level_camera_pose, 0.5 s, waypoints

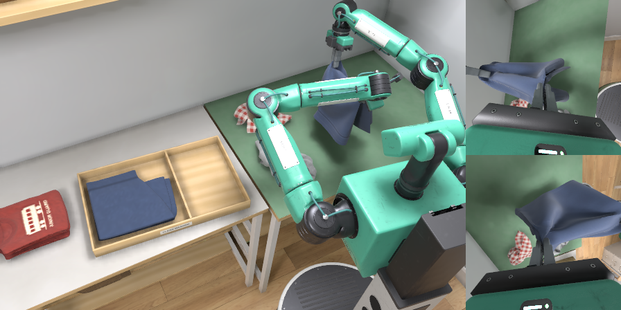R 428 1038 1352, -1 97 -24, 39 -22 -89, 3. L 509 1042 1154, 12 80 59, 33 53 -78, 4. Base. Camera 2166, 2 76 64, 100 -3 0
R607760588499597476539478411003 L627761539512580559533553422004 B500500500

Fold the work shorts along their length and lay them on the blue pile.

R607759587499597476539478411001 L627760538513580559533553422002 B488563504
